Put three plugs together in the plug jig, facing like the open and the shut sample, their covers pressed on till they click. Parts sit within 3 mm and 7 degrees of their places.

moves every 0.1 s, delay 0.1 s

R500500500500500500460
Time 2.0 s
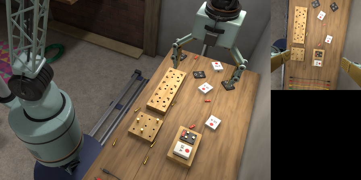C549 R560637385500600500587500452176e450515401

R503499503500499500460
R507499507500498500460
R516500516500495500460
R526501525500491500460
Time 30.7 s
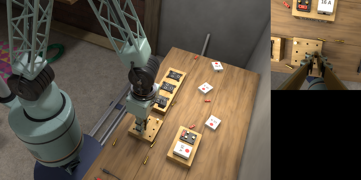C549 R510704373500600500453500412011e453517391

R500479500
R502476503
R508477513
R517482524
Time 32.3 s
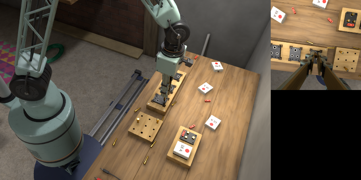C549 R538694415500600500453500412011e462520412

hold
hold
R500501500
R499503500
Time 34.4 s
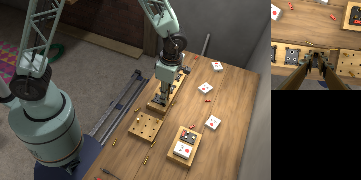C549 R538704415500600500453500412017e469523412

R500498500
R500493500
R495489496500499500510
R488487490500498500500
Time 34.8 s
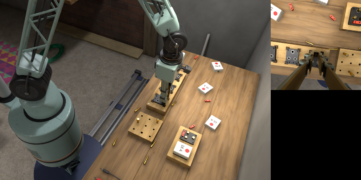C549 R537701415500600500454500411017e467522412

R479488481500495500500
R470491474500493500500
R465494469500492500500
R462496467499491501500
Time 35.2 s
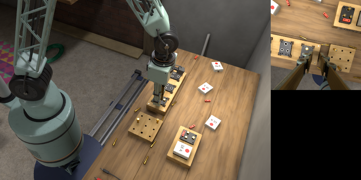C549 R525697404501600501462501408027e456517406

R463499467499491501500
R465502470499492501500
R470504474498493501500
R476505479498494502500
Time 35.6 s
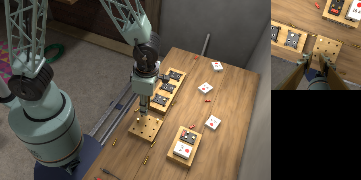C549 R511698391502600502474502404027e446514400

R483506485498496502500
R491507491
R495505497
R499503499
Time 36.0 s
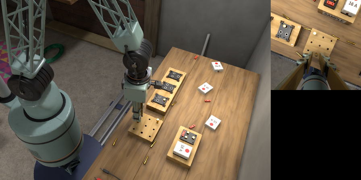C549 R506700387501600501477501403027e446514398

hold
hold
R500505500
R500511500500499500500
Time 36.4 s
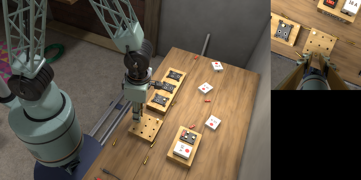C549 R506700387500600500477500403027e447514398

R500512500
R500508500
R500504500
R500502500
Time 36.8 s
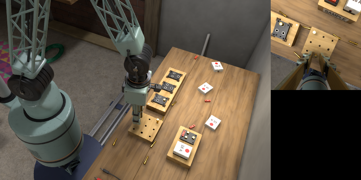C549 R506705387500600500478500402027e451516398

hold
R500500500500500500473
hold
hold
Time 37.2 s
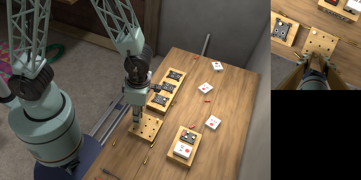C549 R506705387500600500478500402026e452516397

hold
hold
hold
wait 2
R500495500
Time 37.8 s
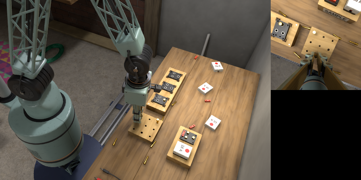C549 R506705387500600500478500402010e452516397

R500489500
R500481500
R501477501
R506478508
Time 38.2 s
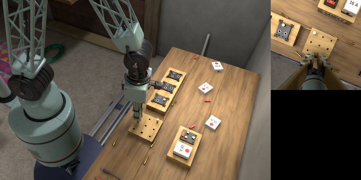C549 R506699387501600500478500403010e447514398

R514483516
R524488526
R530491533
R534494537501500500500
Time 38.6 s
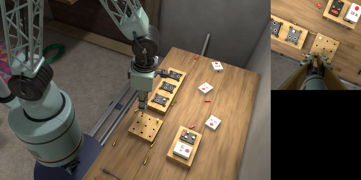C549 R515692397499600498478498403010e444513405

R535496539
R535498539
R535500539
R535500539
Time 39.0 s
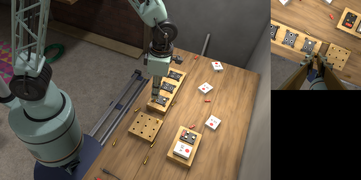C549 R529690414499600498478498403010e454516412

R535502539
R533504537
R530505534
R525506528
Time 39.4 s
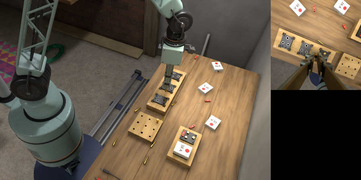C549 R542691428499600498478498403010e462520418

R519507521
R512508512
R507506506
hold
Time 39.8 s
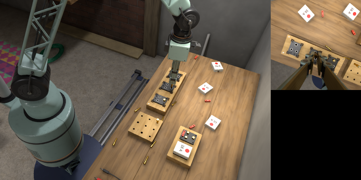C549 R549694436499600499478499403010e469524422

hold
R500500500
R500501500
hold
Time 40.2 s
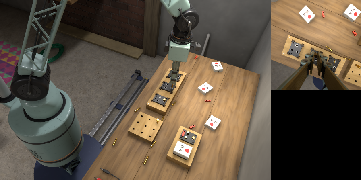C549 R549694436500600500478500403010e469524422

hold
R500501500
R500503500
R500507500
R500509500
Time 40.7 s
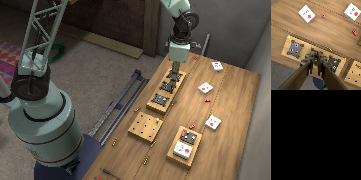C549 R549695436500600500478500403010e471525422

R500512500
R500513500
R500513500
R499511500
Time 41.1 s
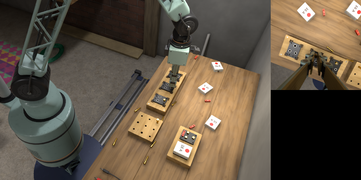C549 R549701436500600500478500403010e474527423

R500508500
R500505500
R500502500
hold
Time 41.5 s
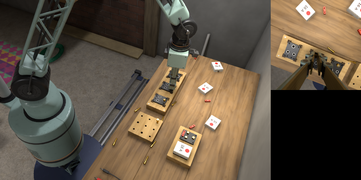C549 R549704436500600500478500403010e476528423

hold
R500500500500500500510
R500500500500500500506
hold
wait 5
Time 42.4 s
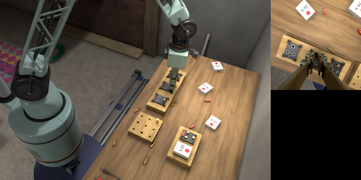C549 R549704436500600500478500403016e476528423

R500500500
R500495500
R499490498
R495486490500501500500
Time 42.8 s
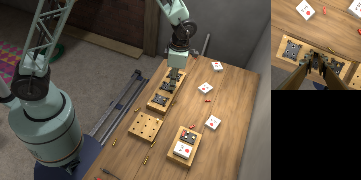C549 R549703436500600500478500403017e474527423

R491486480500503500510
R486487468500505500500
R483489459500506500500
R480494453500507501500
